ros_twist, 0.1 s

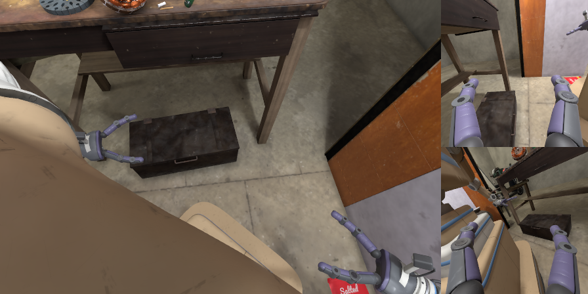R 292 -125 566, -8 99 -7, 90 4 -43, 126, tips 0 -74 146, 0 74 147. L 208 445 499, 81 -58 -7, -59 -81 -8, 126, tips 0 75 146, 0 -74 147. Camera 113 40 1078, 36 28 -89, 62 -78 0

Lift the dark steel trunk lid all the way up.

right_twist: {linear: {x: -0.002, y: -0.002, z: -0.089}, angular: {x: 0.00, y: 0.00, z: 0.00}}
right_gripper: {position: 0.126}
right_thumb: {thumb_x: 0.000, thumb_y: 0.000, thumb_z: 0.000}
right_index: {index_x: 0.000, index_y: 0.000, index_z: 0.000}
left_twist: {linear: {x: 0.005, y: 0.002, z: -0.094}, angular: {x: 0.00, y: 0.00, z: 0.00}}
left_gripper: {position: 0.126}
left_thumb: {thumb_x: 0.000, thumb_y: 0.000, thumb_z: 0.000}
left_index: {index_x: 0.000, index_y: 0.000, index_z: 0.000}
